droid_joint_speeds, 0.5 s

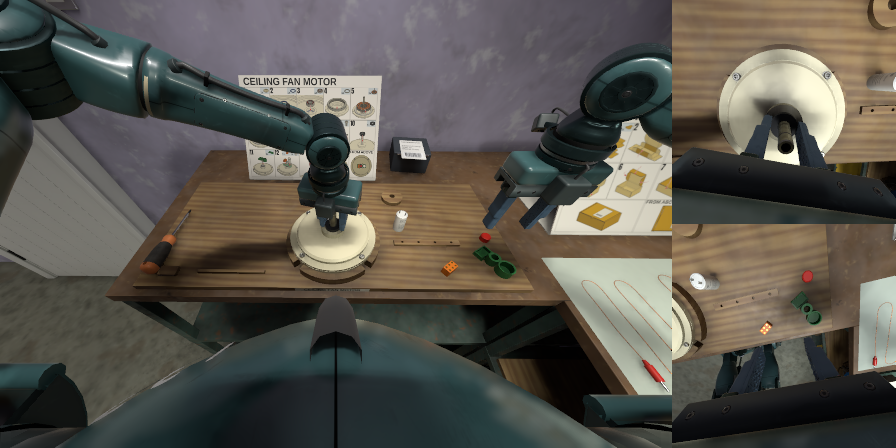R joints 89 70 -74 121 98 -103 52, 371 -300 178, 0 0 -100, -1 -100 0, 55. L joints 113 12 -119 100 102 -61 66, 444 7 93, 14 -4 -99, -27 -96 0, 34. Torso joints 386. Base. Head 0 48. Camera 108 0 462, 67 0 -74, 0 -100 0

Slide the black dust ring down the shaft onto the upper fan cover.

[-0.19, 0.11, -0.07, -0.04, -0.19, 0.19, -0.56, 0.64, 0.00, 0.00, 0.00, 0.00, 0.00, 0.00, 0.00, 0.60, 0.000, 0.000, 0.000, 0.000, 0.00, 0.00]
